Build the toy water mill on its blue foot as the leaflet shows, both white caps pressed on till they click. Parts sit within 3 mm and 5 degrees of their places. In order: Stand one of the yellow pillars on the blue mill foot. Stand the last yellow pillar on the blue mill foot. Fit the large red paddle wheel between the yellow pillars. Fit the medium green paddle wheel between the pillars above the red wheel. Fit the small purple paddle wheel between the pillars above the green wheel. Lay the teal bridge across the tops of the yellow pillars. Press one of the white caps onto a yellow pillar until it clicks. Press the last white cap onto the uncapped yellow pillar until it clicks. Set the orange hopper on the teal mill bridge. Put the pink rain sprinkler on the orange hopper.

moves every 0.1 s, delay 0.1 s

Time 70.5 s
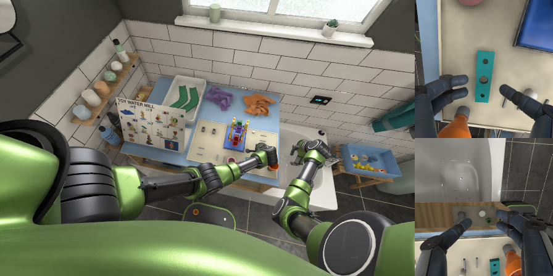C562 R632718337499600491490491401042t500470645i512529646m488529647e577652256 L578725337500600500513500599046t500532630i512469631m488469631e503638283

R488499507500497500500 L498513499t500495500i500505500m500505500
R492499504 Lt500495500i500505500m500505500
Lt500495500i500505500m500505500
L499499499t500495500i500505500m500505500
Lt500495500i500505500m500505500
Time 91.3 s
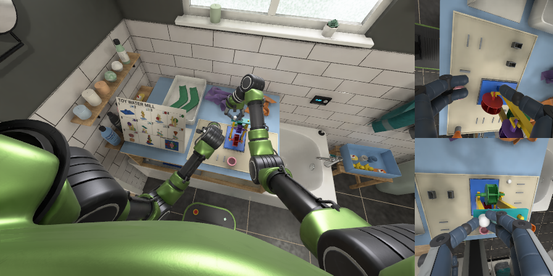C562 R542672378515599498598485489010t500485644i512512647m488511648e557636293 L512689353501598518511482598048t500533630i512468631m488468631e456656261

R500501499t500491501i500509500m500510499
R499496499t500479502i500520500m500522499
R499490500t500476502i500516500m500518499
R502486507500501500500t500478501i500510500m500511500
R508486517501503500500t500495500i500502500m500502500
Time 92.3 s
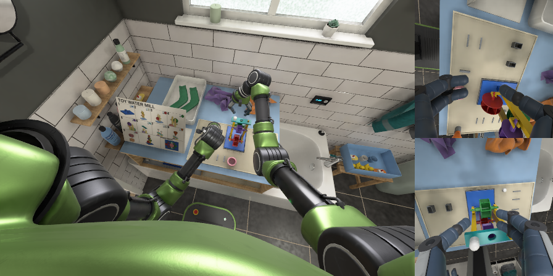C562 R552674388514599500597486480044t500468645i512529646m488530647e561631298 L512689352501598518511482598048t500533630i512468631m488468631e456656260

R549551508506509501500
R547554503506509500500
R545556500505508500500
R542558495505508499500
R538560492505508499500
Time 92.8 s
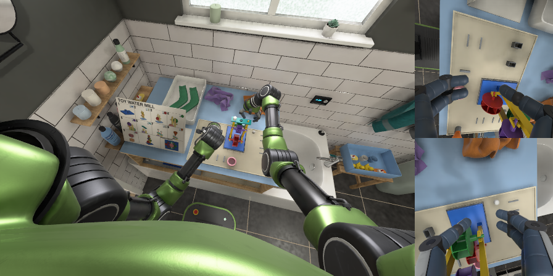C562 R570695391513599505594489468043t500469645i512529646m488529647e568632297 L512689352501598518511482598048t500533630i512468631m488468631e456656260

R531558488506507499500
R525552486506506499500
R517540486505504499500
R511529488503503499500
R505516493502502499500
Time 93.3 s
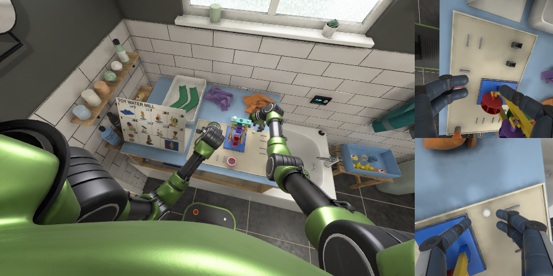C562 R581716387515598510591490459043t500469645i512529646m488529647e573635293 L512689352501598518511482598048t500533630i512468631m488468631e456656260

hold
R501503498
hold
hold
hold
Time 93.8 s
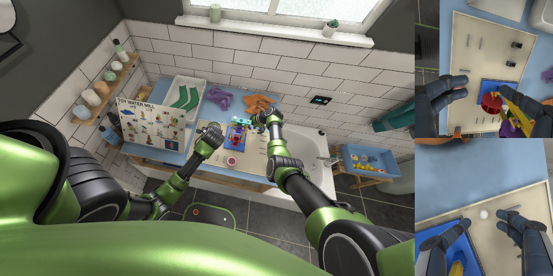C562 R583719386516598511590490458043t500469645i512529646m488529647e573636292 L512689352501598518511482598048t500533630i512468631m488468631e456656260

R500506499501500500500t500503500i500496500m500496500
R501513500t500504500i500495500m500495500
R503519501t500504500m500495500
R503520502t500504500i500495500m500495500
R502514501t500504500i500495500m500495500
R501508500t500504500m500495500
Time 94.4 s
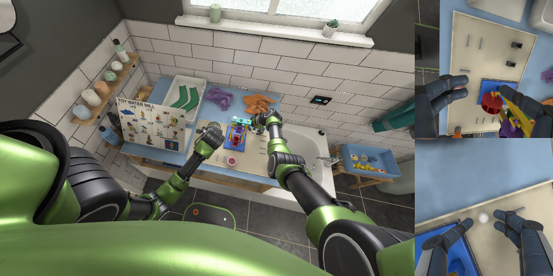C562 R583724387516598511590490458034t500473645i512524646m488524647e574633295 L512689352501598518511482598048t500533630i512468631m488468631e456656260

Rt500504500i500495500m500495500
Rt500504501i500496500m500495500
Ri500496500m500495500
Rt500504500i500495500m500495500
Rt500506500m500495500
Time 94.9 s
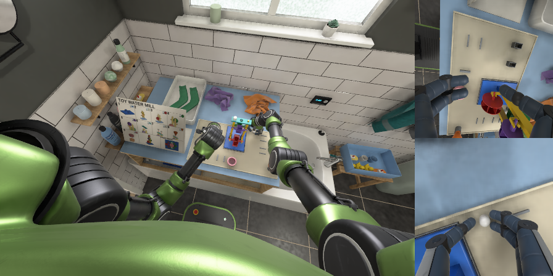C562 R584726388515598512590491458023t500477646i512518646m488517647e575631298 L512689353501598518511482598048t500533630i512468631m488468631e456656261

Ri500495500m500495500
Rt500506500i500495500m500495500
R501501497t500506500i500495500m500495500
R501497497t500506499i500495500m500495500
R501493497500501499500t500503499i500499500m500499500
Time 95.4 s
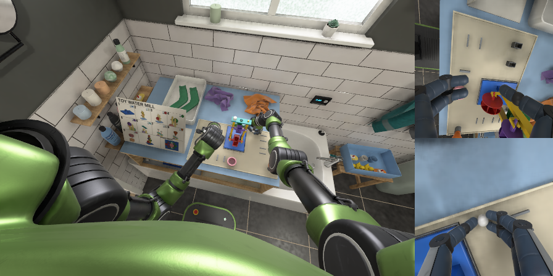C562 R584726388515598512590491458013t500481646i512511647m488510647e575631298 L512689353501598518511482598048t500533630i512468631m488468631e456656261

R500485497500502500500t500507497i500496498m500495498
R498475497500504500500t500512495i500491496m500491496
R496462494500508500500t500516493i500488494m500488494
R495450492499513500500
R493440490499517500500i500488495m500488494
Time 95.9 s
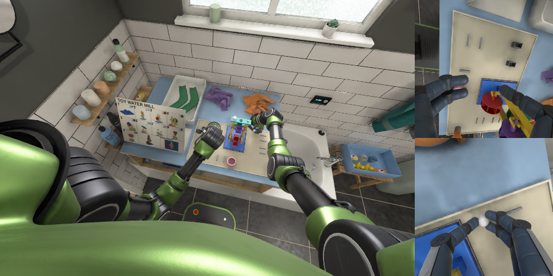C562 R583720387516598511589491454008t500484645i512510646m488509647e573636292 L512689352501598518511483598048t500533630i512468631m488468631e455656260

R491434489499519500500m500489495
R488432487499520500500
R486431485499521500500
R484432484500521500500
R481433482500522500500
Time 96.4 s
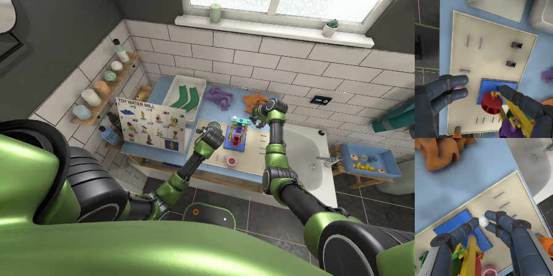C562 R580695383518598506575491434008t500484645i512510646m488508646e569643282 L512689353501598518511482598048t500533630i512468631m488468631e456656260

R476435482500522499500
R470440481500523499500
R463453482500522499500
R460468485500520499500
R464483489500516500500
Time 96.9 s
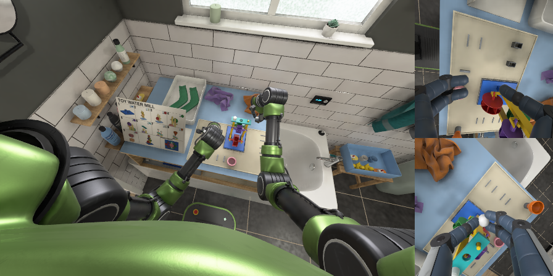C562 R571671376519598501552491415008t500485645i512510646m488508646e564645279 L512689353501598518511482598048t500533630i512468631m488468631e456656261

R472493492500511500500
R483498495
R491501497500503500500
hold
hold
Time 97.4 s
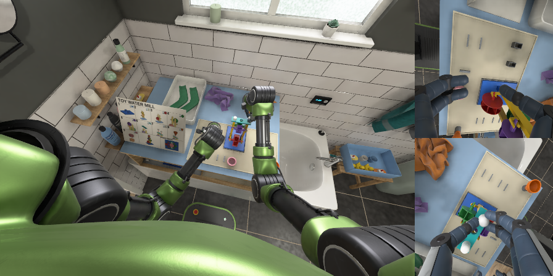C562 R561667373520598499539491408008t500485645i512510646m488508646e560645278 L512689353501598518511482598048t500533630i512468631m488468631e456656261

hold
hold
R500500499498500499500t500513495i500488495m500488495
R500502499495500498500
R500504499494500497500
R499506499
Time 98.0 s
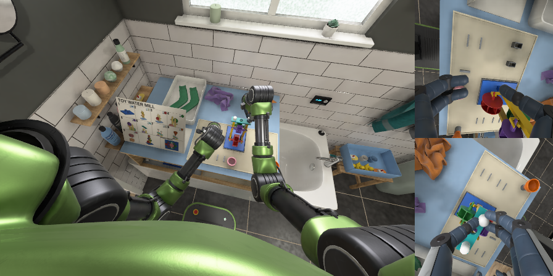C562 R560668373521598496538488408008t500484645i512510646m488508646e560645279 L512689353501598518511482598048t500533630i512468631m488468631e456656261

R499507499
R500507499
R500507498
R500507498
R500507499
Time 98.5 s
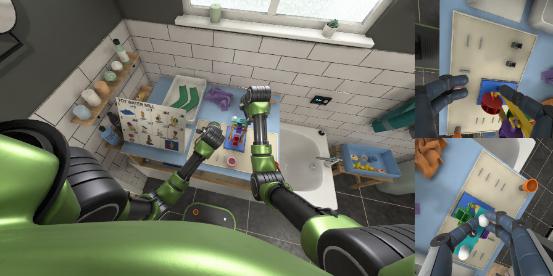C562 R560671373522597493538484409008t500484645i512510646m488508646e559644280 L512689353501598518511482598048t500533630i512468631m488468631e456656260

R500507499
hold
R500505498
hold
hold
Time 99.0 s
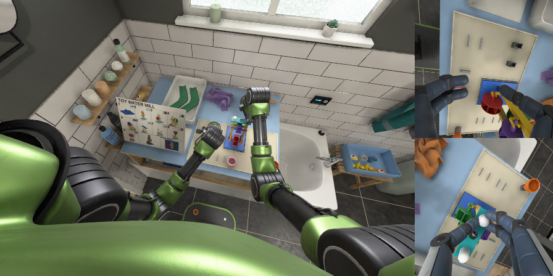C562 R560672374522597494538485409007t500485644i512510646m488509646e559645280 L512689353501598518511482598048t500533630i512468631m488468631e456656261

Rt500506498i500492497m500493497
R500503498t500501500i500499500m500499500
Rt500498500i500501500m500501500
Rt500497501i500502500m500502500
Rt500496500i500503499m500503499
R500502498t500491501i500509499m500510499
R499497498t500479501i500519499m500522499
R499492499499500500500t500466501i500525500m500528500
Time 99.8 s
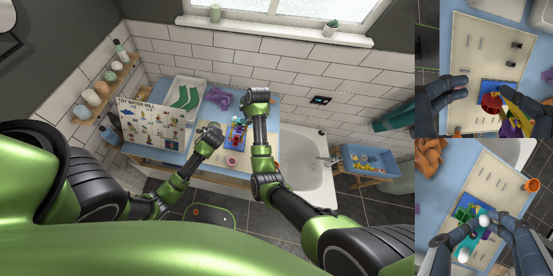C562 R560672373522597493538485409014t500483643i512515646m488514646e559645280 L512689353501598518511482598048t500533630i512468631m488468631e456656261

R508494499499500502500t500456499i500527500m500528500
R520502499498499505500t500465497i500520500m500520500
R537516494497498509500t500492500i500512500
R548529488496498512500t500507502
R553537476496497514500t500511502
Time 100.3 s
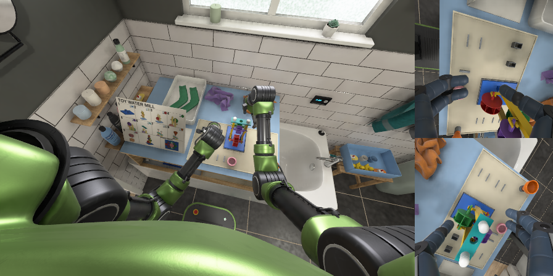C562 R565672373518598492539485409092t500438643i512547646m488547646e562644280 L512689353501598518511482598048t500533630i512468631m488468631e456656260

R551540465496496514500t500507501
R546539454496495515500
R541537447496495515500
R537535443497494515500
R535534441497494514500
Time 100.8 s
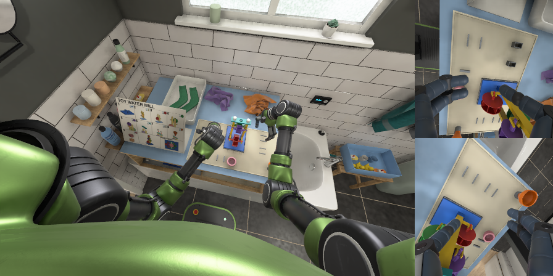C562 R583687360500599486547488413083t500449645i512549646m488549646e570649271 L512689352501598518511482598048t500533630i512468631m488468631e455656260

R534534440496494514500
R533534440496494514500
R531532443496494513500
R528528448496495512500
R522522459497496509500
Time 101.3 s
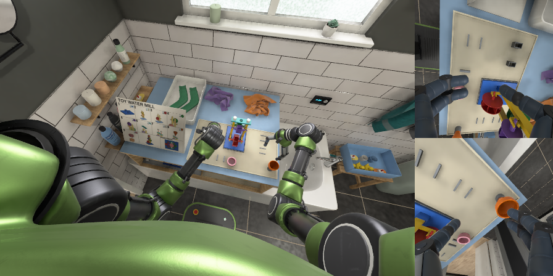C562 R597701338482597481556494417082t500449645i512549646m488549646e574652258 L512689353501598518511482598048t500533630i512468631m488468631e456656261

R515515470498497507500
R509509483
R504504490
R501501496
hold
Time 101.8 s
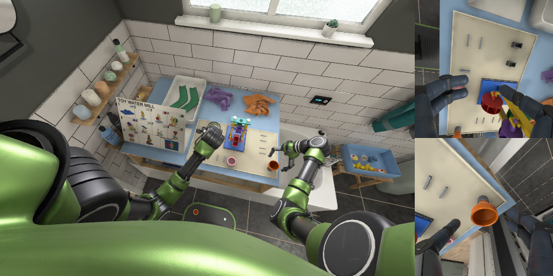C562 R603707326474594478559497420082t500449645i512549646m488549646e576653255 L512689353501598518511482598048t500533630i512468631m488468631e456656261

hold
R496506497t500505500i500495500m500495500
R493512495t500506500m500494500
R491518493i500495500
R492519493t500505500i500495500m500495500
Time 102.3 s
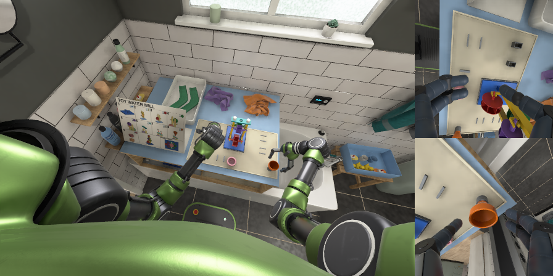C562 R602709325474594477559497420074t500454645i512545646m488545646e576653254 L512689353501598518511482598048t500533630i512468631m488468631e456656261

R494515495t500505500i500495500m500495500
Rt500505500i500495500m500495500
Rt500505500i500495500m500495500
Rt500505500i500495500m500495500
Rt500505500i500495500m500495500
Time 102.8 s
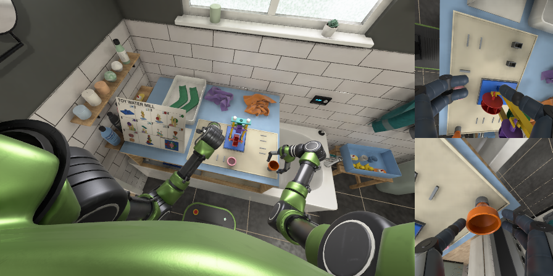C562 R601714324474594477559497420060t500461645i512538646m488538646e574653253 L512689353501598518511482598048t500533630i512468631m488468631e456656261

R499498499t500505500i500495500m500495500
R499492499t500505500i500495500m500495500
R499484500t500499500i500499500m500500501
R494475504500501500500t500513497i500491498m500491498
R487468509t500526492i500481495m500480495
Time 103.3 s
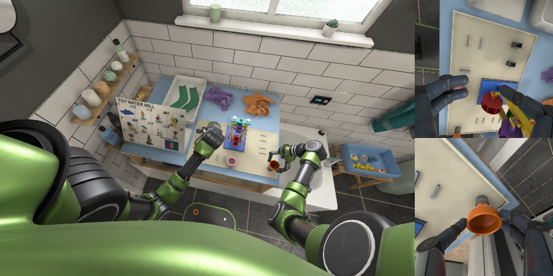C562 R600712324474594477559497420054t500464645i512535647m488535647e574654253 L512689353501598518511482598048t500533630i512468631m488468631e456656261

R475461518t500536486i500472492m500472492
R465455526t500534487
R458452532i500471492m500472492
R454450535t500533488
R453450536500500501500
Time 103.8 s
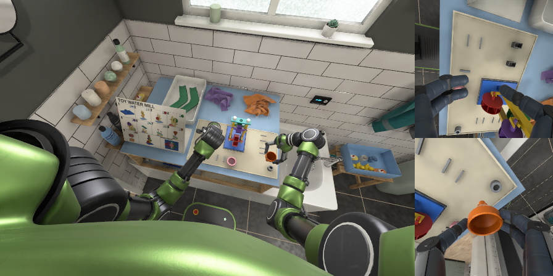C562 R590696332474594477559497419049t500467644i512534646m488533646e573653255 L512689353500598518511482598048t500533630i512468631m488468631e456656261

R453450536
R453450536
R453450536500500501500
R453451538
R453452539500500501500
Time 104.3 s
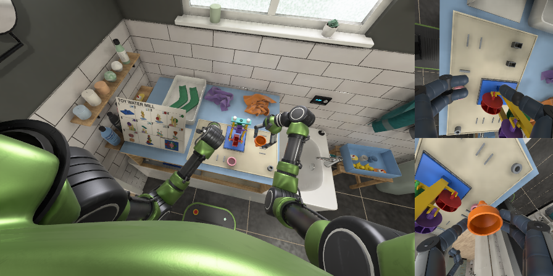C562 R572677347474594477559497419049t500467644i512534646m488533646e572650265 L512689353500598518511482598048t500533630i512468631m488468631e456656261

R454454542
R456458545
R463467549
R471477550
R482488543501500500500
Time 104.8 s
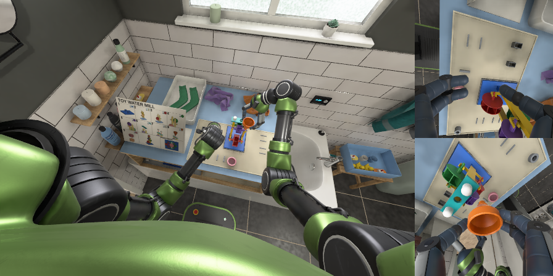C562 R555661364473593477559497419049t500468644i512534646m488533646e569643283 L512689353501598518511482598048t500533630i512468631m488468631e456656261

R492496532501500499500
R497500518
R500501508
hold
R500499500
